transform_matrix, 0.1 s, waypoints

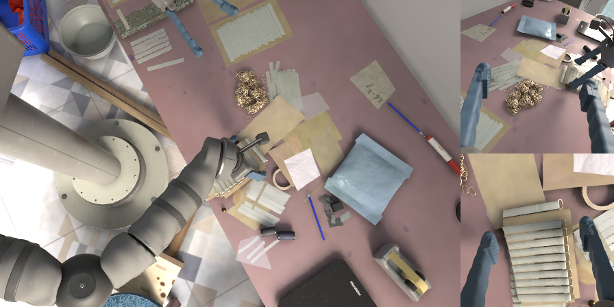R 616 63 781, 24 24 -94, 76 -64 3, 114. L 480 316 964, 83 -40 -40, -41 -91 6, 124. Camera 615 -126 1750, -4 19 -98, 98 21 0
right matrix: 0.597 0.765 0.242 0.616 0.725 -0.644 0.245 0.063 0.343 0.029 -0.939 0.781; gripper: 0.114
left matrix: 0.390 -0.407 0.826 0.480 -0.112 -0.912 -0.396 0.316 0.914 0.061 -0.401 0.964; gripper: 0.124

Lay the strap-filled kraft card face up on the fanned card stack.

right matrix: 0.604 0.759 0.245 0.620 0.719 -0.651 0.245 0.066 0.345 0.028 -0.938 0.765
left matrix: 0.390 -0.407 0.826 0.480 -0.112 -0.911 -0.396 0.315 0.914 0.061 -0.401 0.964
